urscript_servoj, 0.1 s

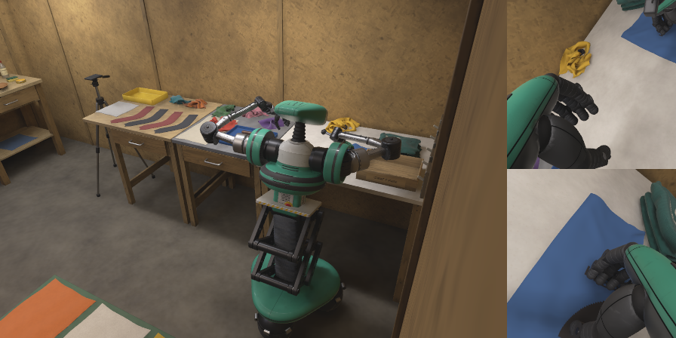R joints 107 43 -96 118 52 -90 98, 531 -111 16, -1 0 -100, 94 -35 -1, 56, tips 15 11 124, 21 82 125, 4 82 126, -13 82 121, -27 84 109. L joints 77 96 -35 133 105 -61 8, 439 237 200, 13 -10 -99, -81 56 -16, 41, tips 15 -19 124, 21 -75 126, 4 -75 125, -13 -76 121, -28 -78 109. Torso joints 138. Base. Camera -1394 -602 1164, 73 42 -53, 47 -88 -5
servoj([1.8643, 0.7443, -1.6811, 2.0676, 0.9071, -1.5676, 1.7163]) # right
rq_move(107) # right
set_thumb([0.015, 0.011, 0.124]) # right
set_index([0.021, 0.082, 0.125]) # right
set_middle([0.004, 0.082, 0.126]) # right
set_ring([-0.013, 0.082, 0.121]) # right
set_little([-0.027, 0.084, 0.109]) # right
servoj([1.3506, 1.6684, -0.6149, 2.3228, 1.8330, -1.0656, 0.1402]) # left
rq_move(145) # left
set_thumb([0.015, -0.019, 0.124]) # left
set_index([0.021, -0.075, 0.126]) # left
set_middle([0.004, -0.075, 0.125]) # left
set_ring([-0.013, -0.076, 0.121]) # left
set_little([-0.028, -0.078, 0.109]) # left
set_torso([0.138])
set_base([0.000, 0.000, 0.0000])

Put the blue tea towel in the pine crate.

servoj([1.8581, 0.7449, -1.6851, 2.0687, 0.9006, -1.5646, 1.7205]) # right
rq_move(106) # right
set_middle([0.004, 0.083, 0.126]) # right
set_ring([-0.013, 0.083, 0.121]) # right
servoj([1.3503, 1.6665, -0.6147, 2.3219, 1.8317, -1.0668, 0.1408]) # left
rq_move(144) # left
set_middle([0.004, -0.075, 0.126]) # left
set_ring([-0.012, -0.075, 0.121]) # left
set_base([0.000, 0.000, -0.0001])
